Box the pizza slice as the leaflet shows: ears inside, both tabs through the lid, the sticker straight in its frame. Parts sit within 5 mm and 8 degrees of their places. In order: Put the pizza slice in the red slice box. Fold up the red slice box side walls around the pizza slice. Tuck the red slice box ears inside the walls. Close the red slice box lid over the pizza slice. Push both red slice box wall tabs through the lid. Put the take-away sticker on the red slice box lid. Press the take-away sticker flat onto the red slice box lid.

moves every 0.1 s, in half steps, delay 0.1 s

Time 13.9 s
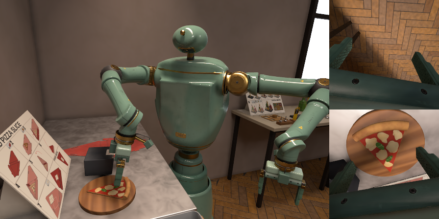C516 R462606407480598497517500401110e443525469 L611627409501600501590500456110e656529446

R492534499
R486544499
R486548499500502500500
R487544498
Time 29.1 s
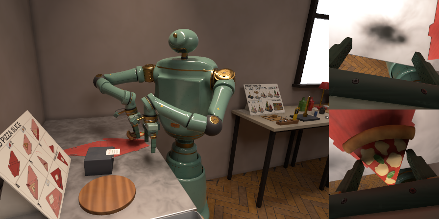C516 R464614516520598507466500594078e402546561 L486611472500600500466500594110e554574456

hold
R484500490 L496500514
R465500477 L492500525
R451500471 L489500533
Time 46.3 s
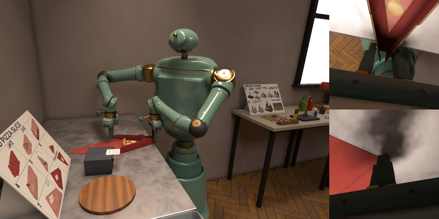C516 R426624523500600500518500598000e400544585 L490624520501600500467500594029e543584472

R522498468500490500500
R529498472499480498500
R534500481500470497500
R538500492500466500500
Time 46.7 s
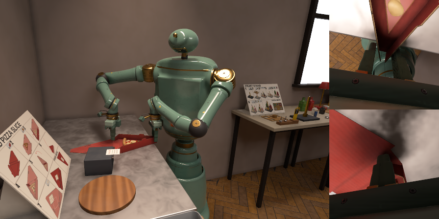C516 R431624517500600500507500600000e400546577 L490624520501600500467500594029e543584472

R535498501500472500500
R526498506500480500500
R492500497500492500500
R459500477
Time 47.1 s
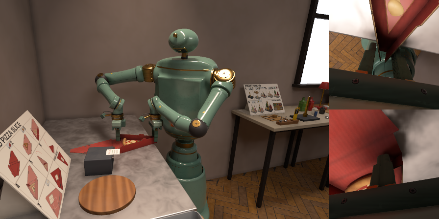C516 R437624516500600500488500599000e400546574 L490624520500600500467500594029e543584472

R464500446499484498500
R488500418500462500500
R508498401500448500500
R517498394500442500500e524494398
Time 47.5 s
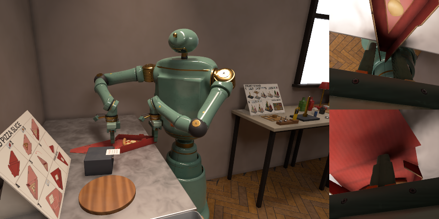C516 R431624502500600501470499595000e402546561 L490624520500600500467500594029e542584472

R522498394498442501500e532492396
R528498397497444500500
R536500416497456500500
R540500442498470501500
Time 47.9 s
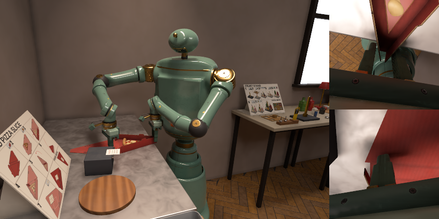C516 R436624479501600501433500574000e410545540 L490624520500600500467500594029e542584472

R533498480498486501500
R519498510
R502500527
R495500534
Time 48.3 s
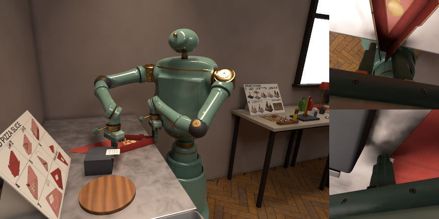C516 R442624476500600500426500567000e411545538 L490624520500600500467500594029e543584472

R498500538500508500500
R505498540502518499500
R516498537502530499500
R523500530500536500500
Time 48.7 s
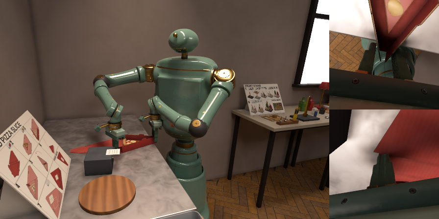C516 R442624484500600500433500574000e408546544 L490624520501600501467500594029e543584472

R527500522502530499500
R523498515502518499500
R514500507500508500500
hold
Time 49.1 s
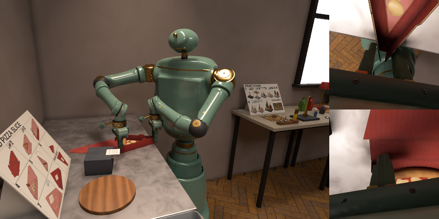C516 R447624488500600500448500586000e408547545 L490624520500600501467500594029e543584472

R503498500
hold
hold
hold
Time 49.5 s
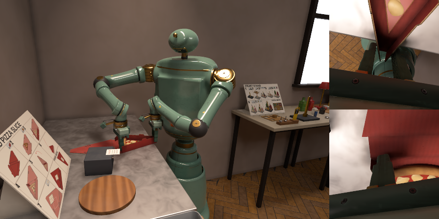C516 R447624488500600500449500586000e408547545 L490624520500600501467500594029e543584472

R465492493500516500500 L500500500500500500540
R429486485500532500500 L500500500500500500540
R403488485500530500500 L500500500500500500540
R389492490500520503500 L500500500500500500540
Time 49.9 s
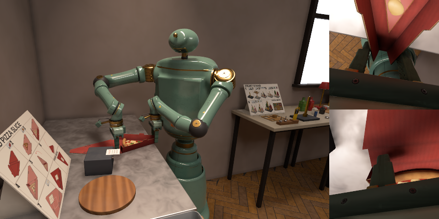C516 R437622486500600500462500592000e406546549 L490624520501600501467500594069e543584472

R383494492498508504500 L494498500500500500536
R381498496498502504500 L489496496
R381500496498500504500 L485494495498502501500
R385500495500500506500 L482494494
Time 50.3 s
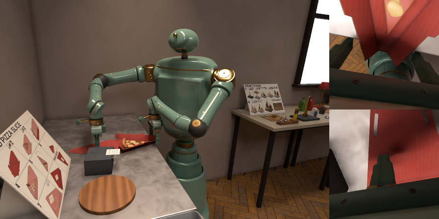C516 R411621485498600499468500595000e404544554 L488623519501600500467500594107e541583473

R398498498498500507500 L485494495
R416498498 L488494495
R455500499 L493496498
R487500500
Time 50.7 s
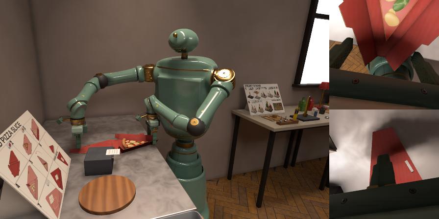C516 R390621485496600499468500595000e404544553 L485622518500600500468500595107e540582473

R500498500
hold
R499500498 L500500500
R489502496 L496500498
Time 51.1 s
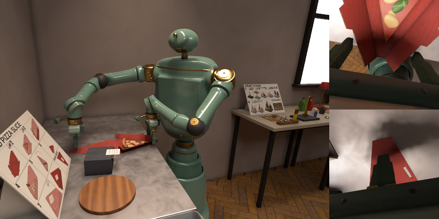C516 R389621485495600499468500595000e404544553 L485622518500600500468500595107e540582473

R475506492 L492498497
R465510490 L487496498
R462512490 L486496496
R465512490 L488498495
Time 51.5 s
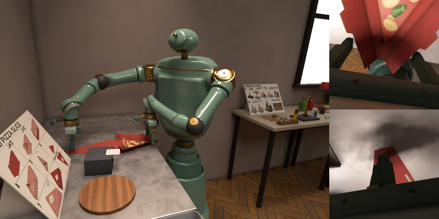C516 R383623483495600499468500595000e406546549 L483622517500600500468500595107e538582474

R471510493 L490498495
R483506496
R494506500 L498498501
R500508500
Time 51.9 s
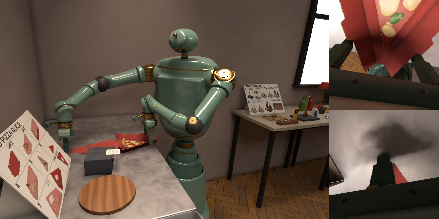C516 R378625481495600499468500595000e408548545 L481622516500600500468500595107e538581474

R500508500
hold
hold
R508506503
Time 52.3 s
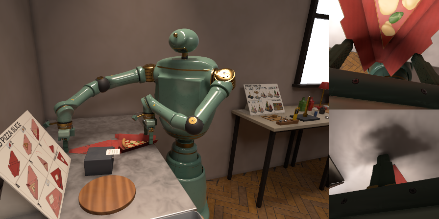C516 R378626481495600498468500595000e408548545 L481621516500600500468500595107e538581474

R514504507
R516504507
R515502505
hold
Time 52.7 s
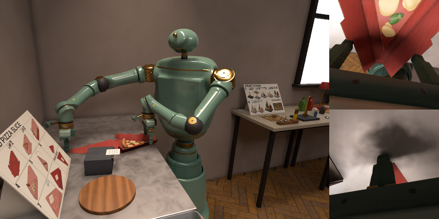C516 R380626482495600498468500595000e407547547 L481622516500600500468500595107e538581474

hold
hold
R504506502
R504510502
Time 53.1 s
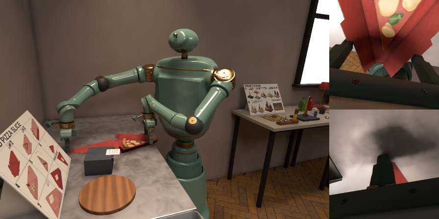C516 R380626482494600498468500595000e407548547 L481621516500600500468500595107e538581474

R507510502
R511508504
R512498505
R511482504
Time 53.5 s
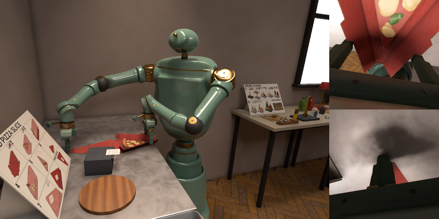C516 R380625482494600498468500595000e406547548 L481622517501600500468500595107e538581474

R513462502
R515446503
R518436506503500492500
R521430506505500485500
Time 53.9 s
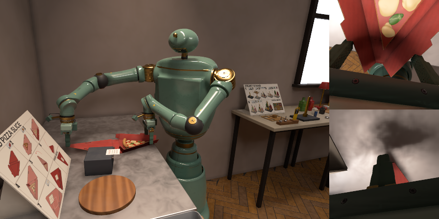C516 R382614483496600499468500595000e404541551 L481621516500600500467500595107e538581474

R522424507509500474500
R526420509513500466500 L500500500
R536418511513500463500
R547418515513500466500
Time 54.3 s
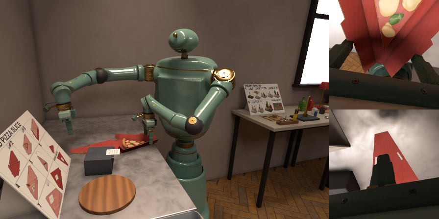C516 R388598485518598506468500595000e405533548 L481622516500600500468500595107e538581474

R558420522507500478500
R568422524502500493500
R577428529500500506500
R587436531498500513500
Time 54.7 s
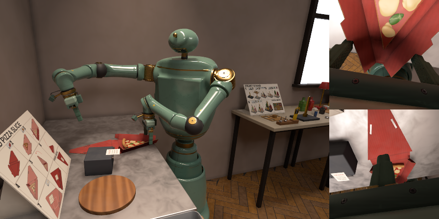C516 R402581489524597508468500595000e402526556 L481622516500600500468500595107e538581474

R594448533494500518500
R591458533494500521500e494476539
R558476522496500514500e498480520
Re500494506
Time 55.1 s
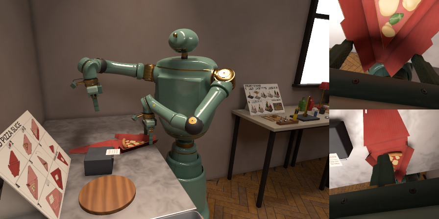C516 R419572495511599504468500595000e401521564 L481622516500600500468500595107e538581474

R504500502
R501500502
R498502501
R478526493498500501500
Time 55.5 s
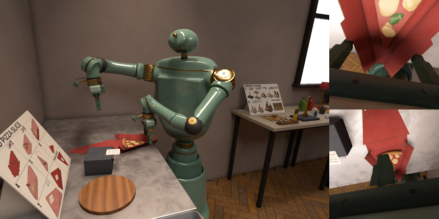C516 R419573495511599504468500595000e401521564 L481622516500600500468500595107e537581474

R453554482498500504500
R437572475498500507500
R427582473497500508500
R424586473497500508500
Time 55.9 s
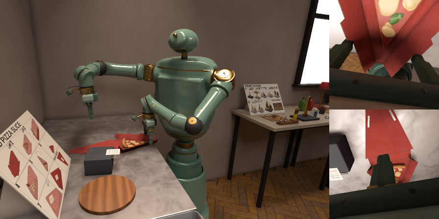C516 R406588490507600503468500595000e401528561 L481622516500600500468500595107e537581474

R424588473497500508500
R423590471495500510500
R423588471495500510500
R428586475495502510500
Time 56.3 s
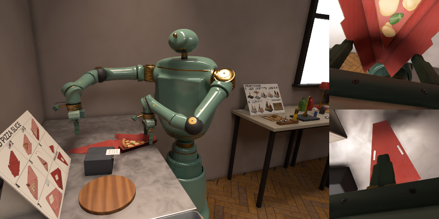C516 R391605485503600501468500595000e402535555 L481622516500600500468500595107e537581474

R436584478495502510500
R454570484498500507500
R477552491
R492532497
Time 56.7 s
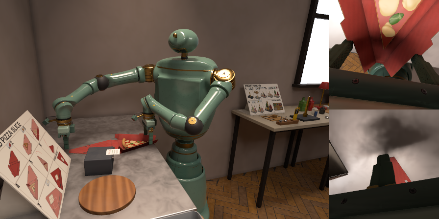C516 R379623481499600500468499595000e408547544 L481622516500600500468500595107e537581474

R499514498
R500508500
R503506500498500501500
R508504503
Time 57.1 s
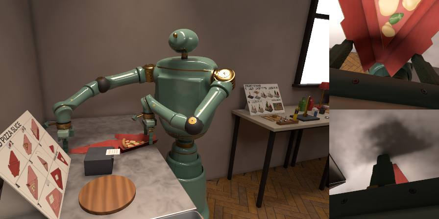C516 R379626481498600499468500595000e409548543 L481622516500600500468500595107e538581474

R515504505
R518504506
R518506506
hold
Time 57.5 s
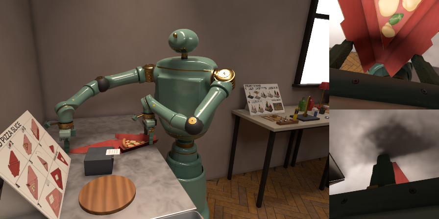C516 R380626481496600499468500595000e407548546 L481622517500600500467500595107e538581474

R511506504
hold
hold
R511504504491500492500
R511504504480500488500
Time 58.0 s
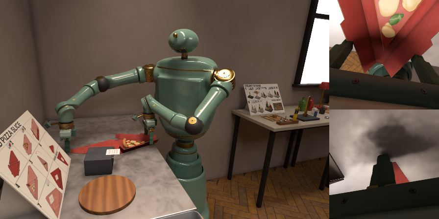C516 R380626481496600497468501595000e406548548 L481622516501600500467500595107e537581474

R511504504477498488500
R510502502478498490500
R510500502487498490500
R510496502
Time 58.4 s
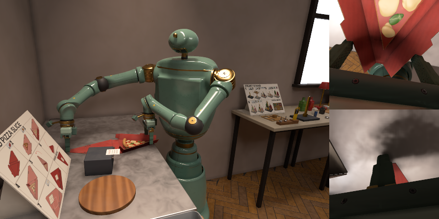C516 R380625481502598479468520593000e404549557 L481622517501600500467500595107e538581474

R510490502503500495500
R511482504503500495500
R513472502
R513464502503500495500
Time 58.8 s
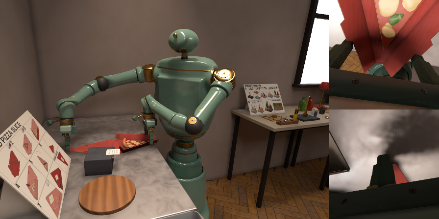C516 R381622481504598480468521593000e403547558 L481622517501600500468500595107e537581474

R513476502
R510492502
hold
hold
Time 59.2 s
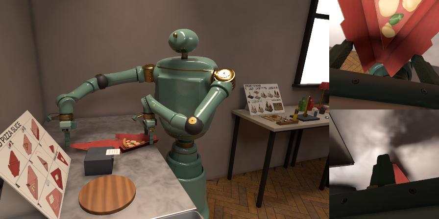C516 R381618482505598480469520593000e403546558 L481622517501600500467500595107e538581474

R513476502500498494500
R517452504501498492500
R521440506505500485500
R525440508509500479500
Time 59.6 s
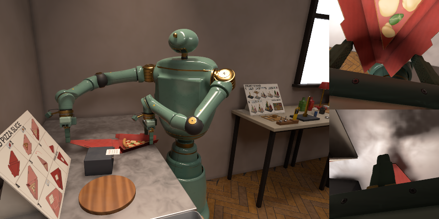C516 R383609482510598481470521593000e402542559 L481622517501600500468500595107e538581474

R531438508509500474500
R535434510511500470500
R542432512511498472500
R547430515509498479500
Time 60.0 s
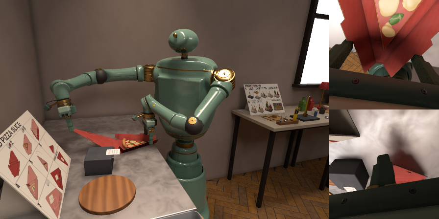C516 R390595484529595488474520594000e402536557 L481622516500600500467500595107e537581474

R555430518507498489500
R561434522507498499500
R570438527512496511500
R580444532514494520500
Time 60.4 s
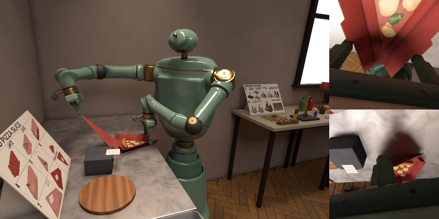C516 R403580489529596495472514595000e400529563 L481622516500600500467500595107e538581474

R588454535515494527500
R587462534513496528500
R555478521507498518500
R519494507
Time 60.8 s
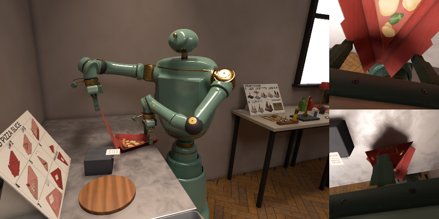C516 R419572495511599503468501595000e400523565 L481622516500600500468500595107e538581474

R501500502
R500500500502500499500
hold
R507498502500500503500 L501500502500500500460
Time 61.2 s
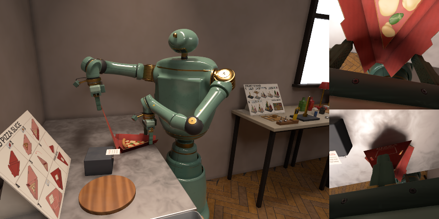C516 R419572495511599504468500595000e401523564 L481622516500600500468500595107e537581474

R525490508496500514500e501486504 L500500500500500500460
R544484515493500522500e501482507 L497500500500500500490
R544486515495500515500e501490502 L485502495500500500490
R532490512e500494503 L470500489500500500490
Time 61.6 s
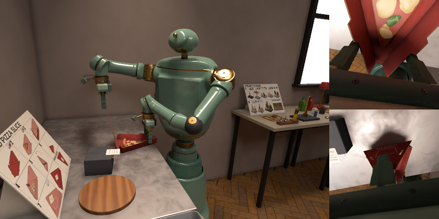C516 R427570498500600500468500595000e401520565 L479622516500600500468500595084e537581475

R510496505500500500500 L459500485500500500490
R492500497 L453500485500500500485
R474500491 L452498483e477496525
R459500485 L452498483
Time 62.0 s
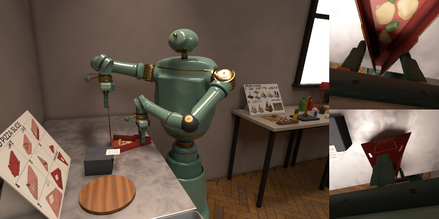C516 R426570497500600500468500595000e401520565 L469622512501600500468500595062e532580479

R452500483 L452498483500500503500
R452500483 L452498483
R459500485 L457498487
R468500490 L464498489498500504500
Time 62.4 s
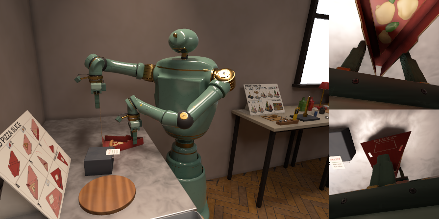C516 R415570494500600500468500595000e401519564 L459622509501600500468500595062e526577484

R494502500 L481500493493500519500
R519506507 L495502497489500533500
R530510511 L500502500487500537500
R526506509 L497502500489500536500
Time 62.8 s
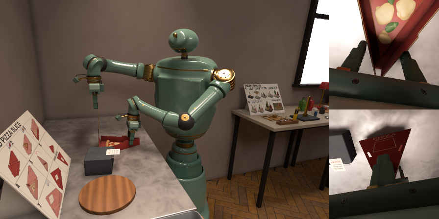C516 R417571494500600500468500595000e401520565 L456622508481598493468500595062e531581482

R504502502 L489502496493500522500
R482500494 L478500493
R470500489 L468500490
R464500489 L464500489
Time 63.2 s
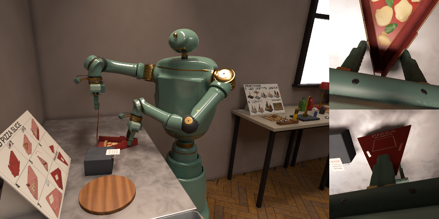C516 R414571494500600500468500595000e401520564 L451622506471595490468500595062e532582482

R467500489 L468500488
R477500491 L474500491498500504500
R503506500 L484502493491500523500
R528514511 L495504497484500546500
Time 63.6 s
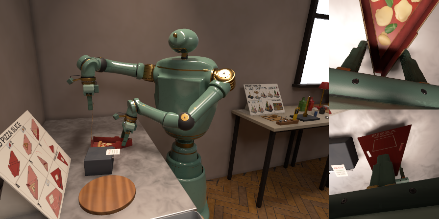C516 R410572492500600500468500595000e401521564 L445623504465593488468500595062e530581482

R539526514 L500506497478500561500
R541542515 L499506498478500569500
R540570513 L497506500479500565500
R536590514 L498504501482500552500
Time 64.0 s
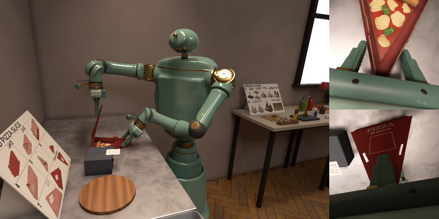C516 R419583495500600500468500595000e400526565 L445624503426563474467500594062e545589477

R522588510 L501504504491502529500
R508574503
R501544502
R500514500 L500500500500500500500
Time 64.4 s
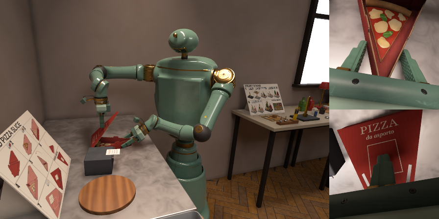C516 R421598496500600500468500595000e400534564 L445624504419551473468500595062e549591478

hold
hold
L511492504503500495540
L519482507504500489540
L522472507505498485536
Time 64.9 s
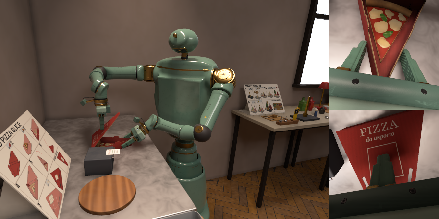C516 R421599496500600500468500595000e400534564 L446623504420554473468500595089e549591477

L519468507506498482500
L516468507506500482500
L512472505505502485500
L505482503
